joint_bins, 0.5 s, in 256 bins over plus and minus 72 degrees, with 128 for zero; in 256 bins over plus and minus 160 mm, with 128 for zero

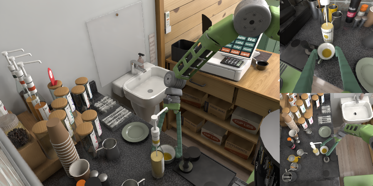R joints -25 67 78 56 54 45, 563 463 45, -31 60 -74, 89 46 0, 84. Torso joints 180. Camera 173 934 844, 59 -53 -61, -72 -69 -9

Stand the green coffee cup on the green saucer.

129 124 128 126 130 133 135 128
